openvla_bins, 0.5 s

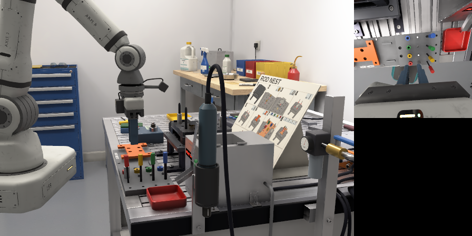R -122 58 1018, 1 98 22, 25 21 -95, 21. Camera 1190, -1 -98 -21

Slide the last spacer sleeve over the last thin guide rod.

116 167 117 128 128 128 50
